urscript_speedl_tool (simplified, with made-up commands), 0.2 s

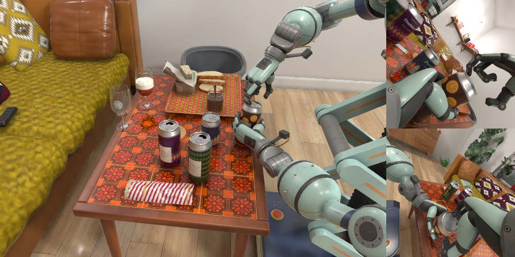R 212 486 800, -1 100 0, -80 -1 -60, 39, tips 15 10 113, 15 85 114, 6 43 74, -10 40 66. L 197 553 807, 26 0 96, 96 1 -26, 34, tips 14 -20 123, 21 -74 125, 5 -65 125, -12 -72 121. Camera 641, 1 60 80, 100 -1 0

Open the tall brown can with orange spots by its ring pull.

right: speedl(in_tool([-0.002, -0.019, -0.003, 0.00, 0.00, 0.00]), a=5)
right: rq_move(191)
right: set_thumb([0.000, 0.000, 0.000])
right: set_index([0.000, 0.000, 0.000])
right: set_middle([0.000, 0.000, 0.000])
right: set_ring([0.000, 0.000, 0.000])
left: speedl(in_tool([0.000, 0.000, 0.000, 0.00, 0.00, 0.00]), a=5)
left: rq_move(204)
left: set_thumb([0.007, -0.006, -0.005])
left: set_index([-0.002, -0.003, -0.005])
left: set_middle([0.000, 0.000, 0.000])
left: set_ring([0.000, 0.000, 0.000])
